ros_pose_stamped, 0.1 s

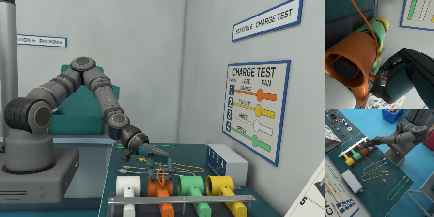R 454 -182 73, 11 -75 -65, 99 2 15, 0, tips 13 30 90, 16 44 92, 6 37 53. Base. Camera 345 -799 356, 15 98 -14, 99 -14 5
pose: {position: {x: 0.4540, y: -0.1818, z: 0.0733}, orientation: {x: 0.658, y: 0.626, z: -0.243, w: 0.341}}
gripper: {position: 0.0000}
thumb: {thumb_x: 0.0133, thumb_y: 0.0296, thumb_z: 0.0901}
index: {index_x: 0.0158, index_y: 0.0440, index_z: 0.0919}
middle: {middle_x: 0.0057, middle_y: 0.0373, middle_z: 0.0529}
base: {forward: 0.0000, left: 0.0000, turn_left: 0.000}

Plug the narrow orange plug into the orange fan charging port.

pose: {position: {x: 0.4534, y: -0.1825, z: 0.0714}, orientation: {x: 0.674, y: 0.608, z: -0.252, w: 0.335}}
thumb: {thumb_x: 0.0183, thumb_y: 0.0506, thumb_z: 0.0771}
index: {index_x: 0.0208, index_y: 0.0250, index_z: 0.0759}
middle: {middle_x: 0.0057, middle_y: 0.0369, middle_z: 0.0531}
